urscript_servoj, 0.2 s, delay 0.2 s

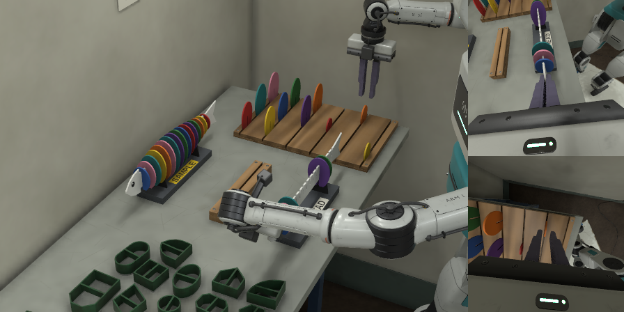R joints 95 107 -91 109 -90 95 -64, 278 -552 963, 0 1 -100, -92 40 1, 20. L joints 82 23 -89 46 131 -86 -96, 545 82 942, -29 -64 -71, -91 41 0, 3. Torso joints 380. Base. Camera 563 1424 2007, 4 -84 -54, -100 -5 0
servoj([1.6604, 1.8651, -1.5826, 1.8964, -1.5633, 1.6520, -1.1240]) # right
rq_move(215) # right
servoj([1.4256, 0.4080, -1.5503, 0.8085, 2.2836, -1.5044, -1.6704]) # left
rq_move(249) # left
set_torso([0.380])
set_base([0.000, 0.000, 0.0000])

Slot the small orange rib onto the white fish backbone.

servoj([1.6346, 1.8860, -1.6137, 1.8861, -1.5858, 1.5940, -1.1442]) # right
servoj([1.4254, 0.4063, -1.5499, 0.8054, 2.2834, -1.5076, -1.6732]) # left
rq_move(255) # left
